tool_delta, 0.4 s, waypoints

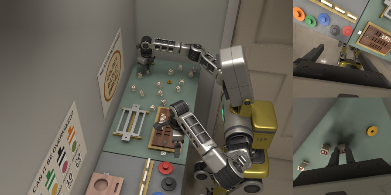R -20 1357 1567, 0 100 0, 66 0 75, 19. L 108 1139 848, 0 100 0, 4 0 100, 110. Base. Camera 1382, -1 71 70, 100 2 0

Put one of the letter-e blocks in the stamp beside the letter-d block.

R500500489500500500481 B500500500
